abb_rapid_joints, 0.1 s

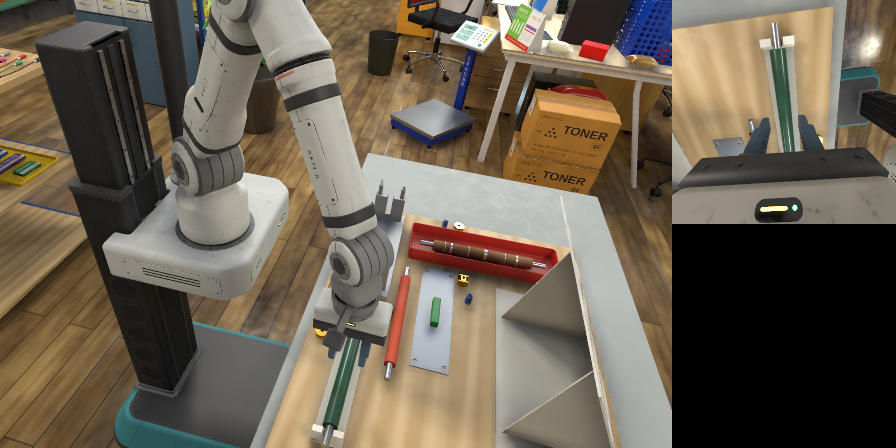R joints 36 22 125 1 33 -124, 403 -244 98, 1 0 -100, -100 4 -1, 40. Torso joints 484. Base. Camera 439 -695 733, -13 77 -63, 97 23 7
MoveAbsJ [35.8,22.1,124.8,1.1,32.7,-124.2], vmax, fine, tool0;
g_MoveTo 39.9;
Set_torso [484.1];
Set_base [0.0,0.0,0.0];

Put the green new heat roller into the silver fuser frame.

MoveAbsJ [35.8,22.2,124.8,0.4,32.6,-124.8], vmax, fine, tool0;
